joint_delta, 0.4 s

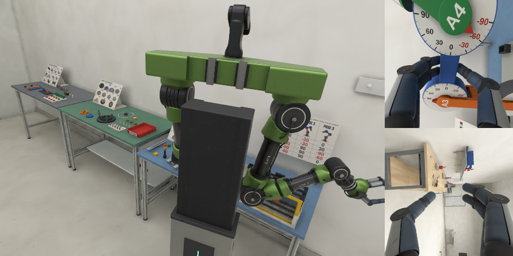R joints 77 -17 141 -1 -77 1, 181 -661 1258, 22 -97 -7, 2 -7 100, 50, tips 0 -34 145, 12 33 147, -12 33 147. L joints 0 11 82 39 -59 -58, 687 58 1106, 69 -73 0, 3 3 -100, 23, tips 0 20 144, 12 -20 146, -12 -20 146. Torso joints 817. Base. Camera -802 -149 1842, 86 29 -41, 34 -94 6

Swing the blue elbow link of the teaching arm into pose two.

R497500501497500503501t500500500i500500500m500500500 L584653303643334562485t500468483i500527488m500527488 B500500500
